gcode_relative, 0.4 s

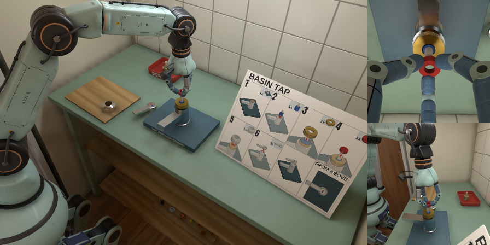R 480 -243 171, 0 -1 -100, 49 87 0, 18, tips 0 -15 146, 14 9 146, -17 9 146. Base. Camera -186 -751 823, 58 43 -69, 60 -80 0

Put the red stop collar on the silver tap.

G91 G1 X-3.1 Y-1.7 Z-7.9 A0.0 B0.0 C0.0 S3.7
M100 (thumb) -1.0 0.0 0.9
M100 (index) 0.5 -0.4 1.0
